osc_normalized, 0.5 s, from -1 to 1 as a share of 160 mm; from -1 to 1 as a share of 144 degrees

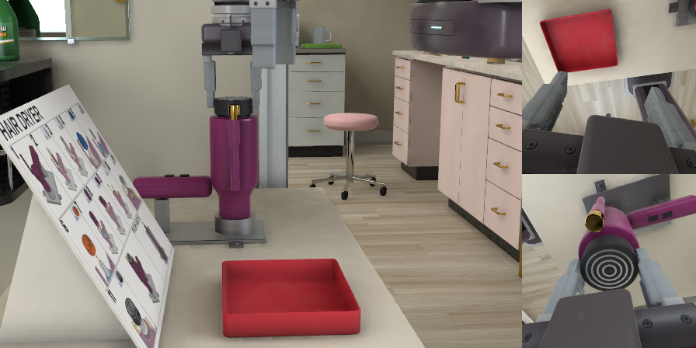R 462 -14 229, -1 0 -100, 100 -9 -1, 63. L 415 239 310, 1 0 -100, -34 -94 0, 94. Base. Camera 499 1253 361, -6 -98 -20, -100 7 0

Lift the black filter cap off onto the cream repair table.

[-0.001, 0.001, 0.009, 0.000, -0.002, 0.376, -0.12, 0.000, 0.000, 0.000, 0.000, 0.000, 0.000, -1.00, 0.000, 0.000, 0.000]
